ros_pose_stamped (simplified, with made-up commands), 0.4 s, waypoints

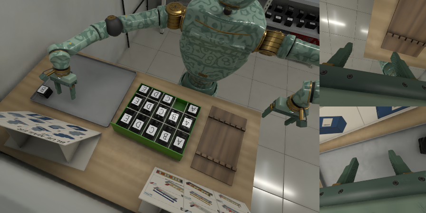R 638 -599 112, 38 -1 -93, 0 -100 1, 70. L 415 361 180, 0 0 -100, 0 -100 0, 89. Base. Camera 937 -18 880, -47 -15 -87, -37 93 4
right_pose: {position: {x: 0.6383, y: -0.5989, z: 0.1123}, orientation: {x: 0.981, y: -0.001, z: 0.192, w: 0.004}}
right_gripper: {position: 0.0698}
left_pose: {position: {x: 0.4151, y: 0.3605, z: 0.1795}, orientation: {x: -1.000, y: -0.001, z: 0.002, w: 0.002}}
left_gripper: {position: 0.0887}
base: {forward: 0.0000, left: 0.0000, turn_left: 0.000}

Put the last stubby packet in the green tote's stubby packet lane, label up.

right_pose: {position: {x: 0.6382, y: -0.5992, z: 0.1121}, orientation: {x: 0.981, y: -0.001, z: 0.192, w: 0.004}}
left_pose: {position: {x: 0.4150, y: 0.3600, z: 0.1798}, orientation: {x: -1.000, y: -0.001, z: 0.002, w: 0.003}}
base: {forward: -0.0009, left: -0.0546, turn_left: 0.002}
